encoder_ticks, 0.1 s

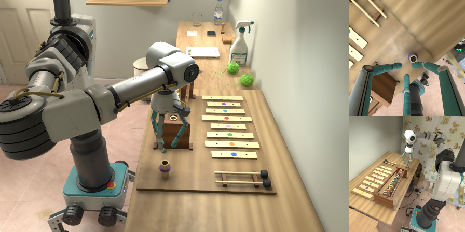R joints 129 80 -114 123 -82 92 28, 390 -317 123, 0 0 -100, -97 -25 0, 29, tips 0 -21 199, 18 10 199, -18 11 200. Torso joints 251. Base. Camera 433 -977 699, -2 82 -57, 100 3 0
3511,2958,747,3449,1111,3100,2361,29,0,-21,199,18,10,199,-18,11,200,251,0,0,2048

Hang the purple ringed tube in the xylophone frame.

3497,3003,745,3441,1079,3106,2239,29,0,-21,199,18,11,199,-18,11,200,251,0,0,2048
